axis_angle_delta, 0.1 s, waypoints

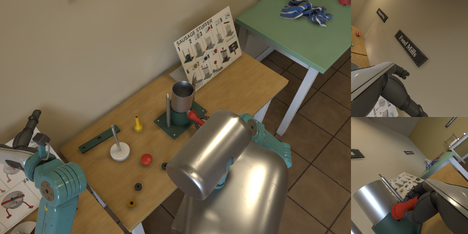R 267 -446 855, 93 -37 0, -37 -92 14, 16, tips 8 32 123, 25 61 124, 6 65 125. L 540 132 1467, 64 -76 -11, -75 -65 14, 96, tips 15 12 123, 21 -106 124, 4 -106 125. Base. Camera 44 336 2048, 23 -52 -82, -92 -40 0

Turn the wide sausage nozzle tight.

right rotation: -0.96 0.29 0.00 1.9; gripper: 0.2; thumb: 1.7 2.8 -1.1; index: -0.3 -1.2 -0.5; middle: -0.1 -1.7 -0.8
left position: 0.0 -0.1 -0.1; rotation: -0.44 -0.73 0.53 0.2
base: 0.0 0.0 0.0
